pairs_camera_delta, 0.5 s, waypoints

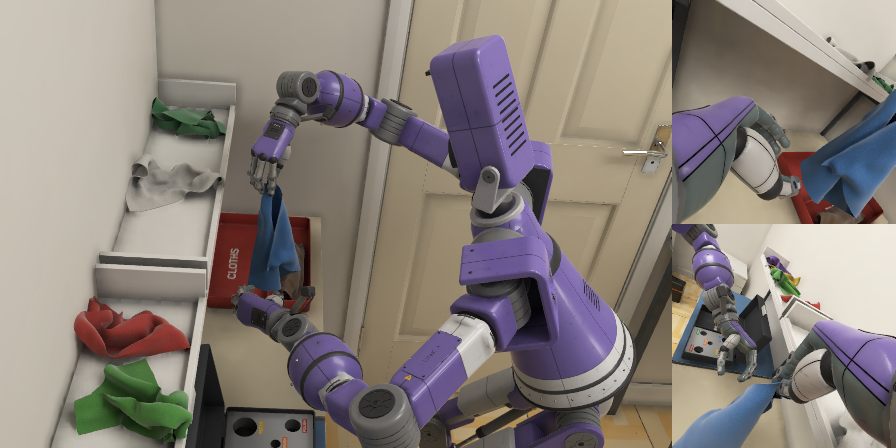R -138 -73 1636, -17 89 42, -37 33 -87, 0, tips 12 45 123, 21 49 125, 1 50 127, -13 46 122. L -152 144 1639, 6 -19 98, 99 14 -4, 38, tips 15 -20 124, 21 -73 125, 4 -73 125, -13 -73 122. Base. Camera 1305, 9 -80 -59

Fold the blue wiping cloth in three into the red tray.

R: position x=+1 y=+0 z=+0 rotation rx=+0.0 ry=+0.2 rz=+0.2 thumb thumb_x=+7 thumb_y=+32 thumb_z=-18 index index_x=-2 index_y=-21 index_z=-10 middle middle_x=+4 middle_y=-13 middle_z=-7 | L: position x=+0 y=+0 z=+0 rotation rx=+0.0 ry=-0.3 rz=-0.3 thumb thumb_x=+0 thumb_y=+0 thumb_z=+0 middle middle_x=+0 middle_y=+0 middle_z=+0 ring ring_x=+0 ring_y=+0 ring_z=+0 | base forward=+0 left=+0 turn_left=+0.0
